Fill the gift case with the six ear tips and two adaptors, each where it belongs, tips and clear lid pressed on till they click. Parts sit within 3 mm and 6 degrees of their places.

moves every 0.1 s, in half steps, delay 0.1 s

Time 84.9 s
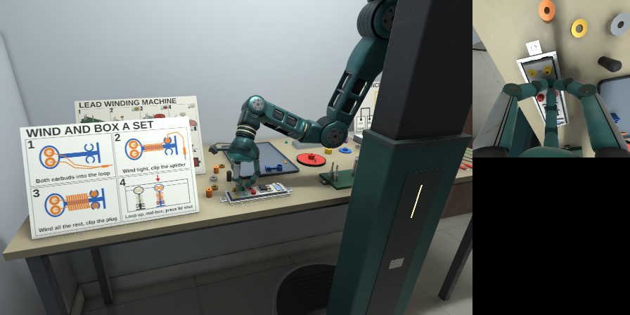C523 R507606444500600500545500589013t500485652i513507652m488507652e578569462

R500498500
Rt500503500i498499500m502499500
Rt500505500i496498500m504498500
hold
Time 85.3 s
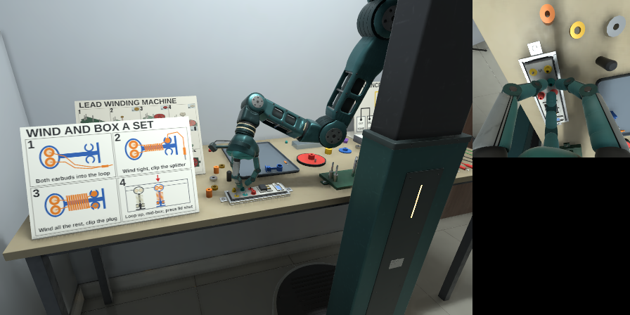C523 R507604444500600500545500589012t500486652i513507652m488507652e578568462

Rt500505500i496498500m504498500
Rt500505500i496498500m504498500
Ri496498500m504498500
Rt500505500i496497500m504498500
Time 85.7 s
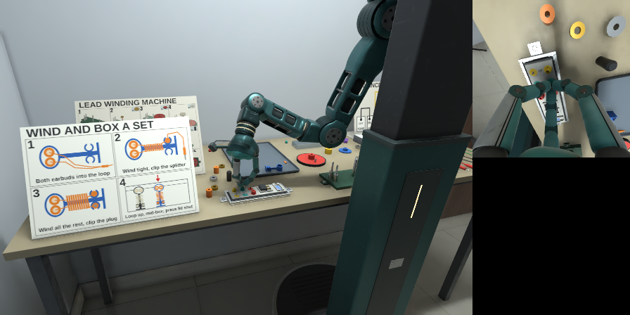C523 R507604444500600500545500589003t500491652i509505653m491505652e578568462

Ri495497500m504498500
R500502500t500503499i496498498m504498498
R500506500t500505498i494496497m506496497
R500510500t500506497
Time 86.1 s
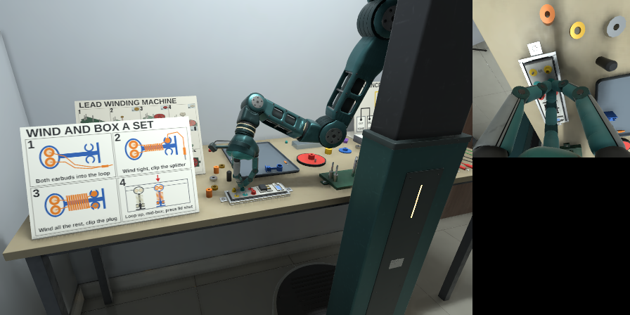C523 R507605443500600500545500589000t500493653i507504653m493504653e578568462

R500512500i494496497
R500512500
Rt500507496i491495495m508495495
R500508500t500512494i485492491m514492492
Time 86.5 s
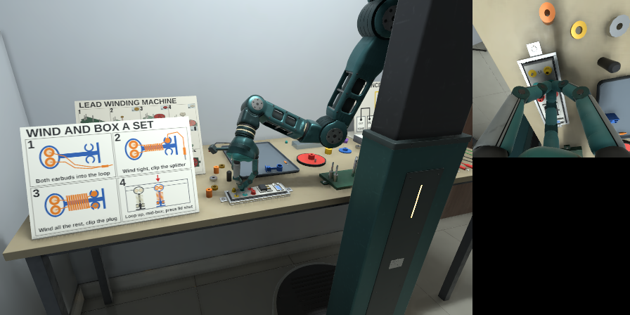C523 R507606443500600500545500589000t500493653i507504653m493504653e578568462

Rt500509495i489493493m511494494
Rt500508497i491495495m509495496
R500506500t500508496i490494494m510494495
R500500500t500509495i489494493m511494494
R500492500t500510494i488493492m512493493
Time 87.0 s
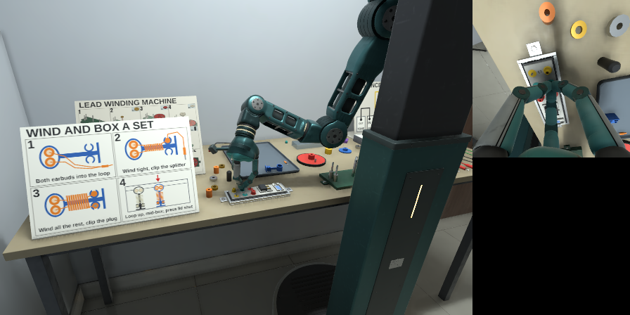C523 R507606444500600500545500589000t500493653i507504653m494504653e578569462

R500476500t500511494i487492491m513493492
R498462504502498502500
R489456525511488511500t500506496i492495494m508496494
R483454551522478520500t500495499i502501498m498501498
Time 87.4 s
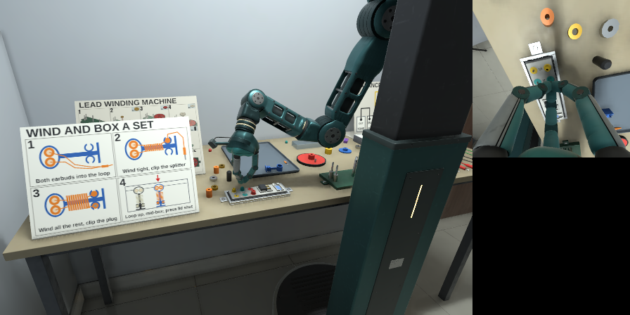C523 R507601444498600502544499590000t500493653i506504653m494504653e577568462

R490440563529472527500t500488500i509505500m490506500
R501428566533468531500i510506500
R509438567537464532500
R511460569541460530500t500497500
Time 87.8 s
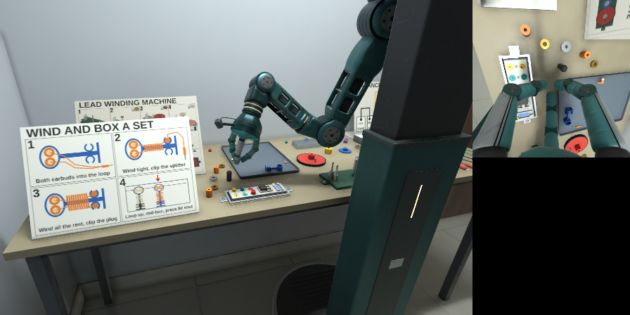C523 R505587458475595520525486596017t500483653i514508652m486508652e577568463

R506484565546458527500
R500498558548458525500
R497502552548458521500
R495502546548456519500
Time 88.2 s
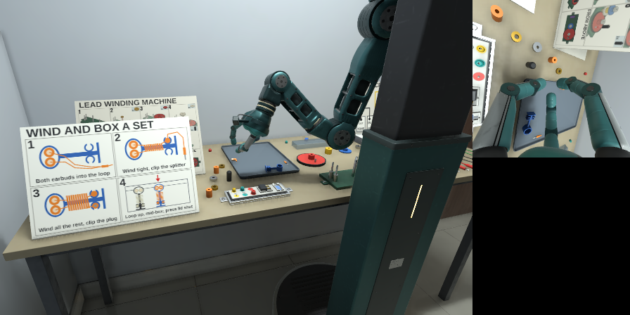C523 R505584472449578537502458591022t500481653i517510652m484509653e586571464

R492504539549454517500
R490504535549454515500
R489502531549456513500
R487502529549456511500
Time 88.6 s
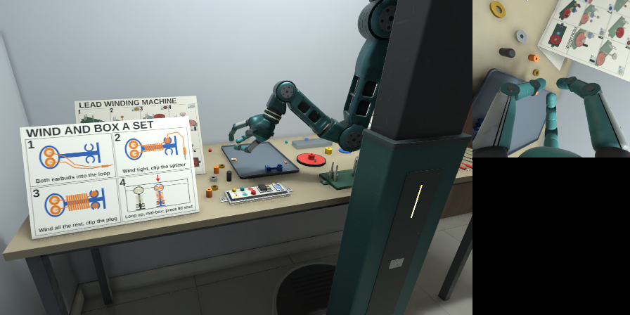C523 R503584480428557540482429568022t500481653i517510652m484509653e596572464

R483500524551454509500
R482498522552454505500
R480498520552456503500
R478496518552456501500
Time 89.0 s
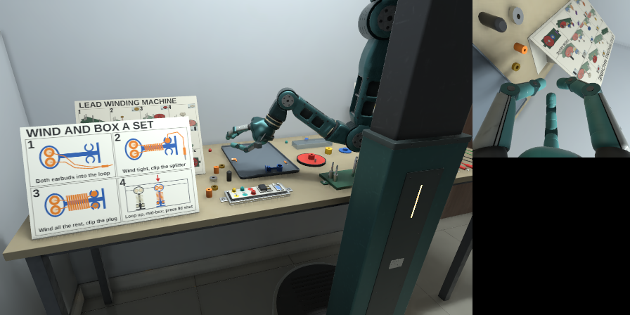C523 R498583486412538530469408524022t500481653i517510652m484509653e603572464

R476494518552456499500
R474494518553458497500
R472496519553460493500
R472496519553460491500
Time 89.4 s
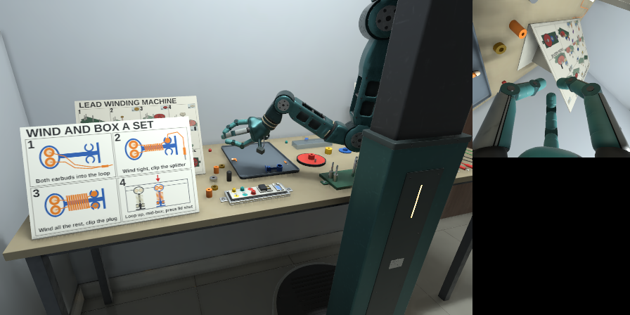C523 R493582489406531516466407483022t500481653i517510652m484509653e602572464

R472498521553460489500
R472502523553462489500
R473504527554464487500
R475504530556464483500
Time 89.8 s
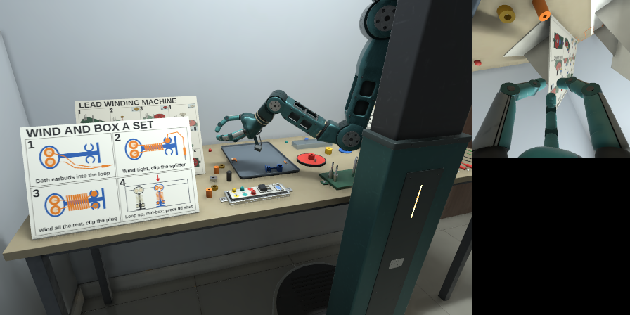C523 R487582494407536501472428436022t500481653i517510652m484509653e595572466

R477504532556466482500
R476504536556468482500
R480502540554468479500
R483500545555470477500
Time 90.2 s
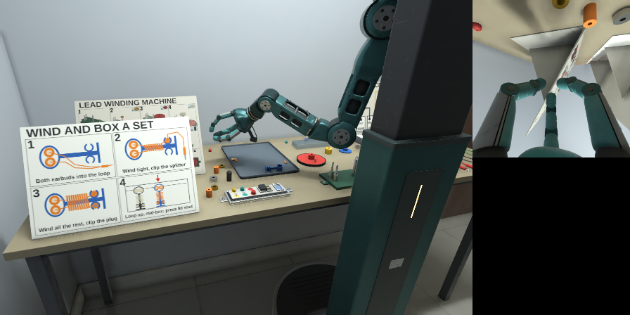C523 R482583501414550495484464408022t500481653i517510652m484509653e588571469

R487500549557472476500
R491500549557474474500
R497502554557474474500
R500504558557476474500
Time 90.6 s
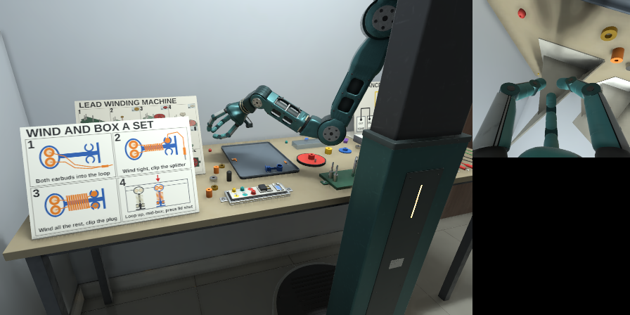C523 R480584511424565502498500400022t500481653i517510652m484509653e583570471

R508510559557478472500
R514516558557480472500
R519516554555482473500
R519510548549484477500
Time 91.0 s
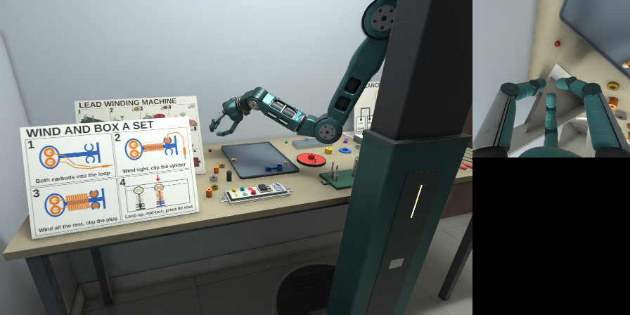C523 R483587525438576522521542412022t500481653i517510652m484509653e581569473

R515504534534490483500
R508500519519496490500
R503500506
hold
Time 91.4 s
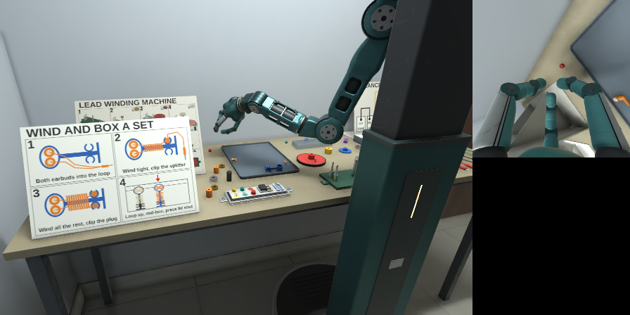C523 R485587530444576532529554421022t500481653i517510652m484509653e582569473

R500500500
hold
R500500500
R500510500e502510500
R500526500e502528500
R500542500e502542500
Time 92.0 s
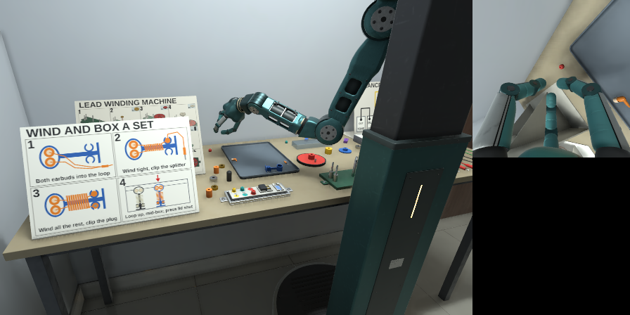C523 R485590530444576532529554421022t500481653i517510652m484509653e582572473

R500544500e500546500
R500538500e500540500
R500522500e500526500
hold
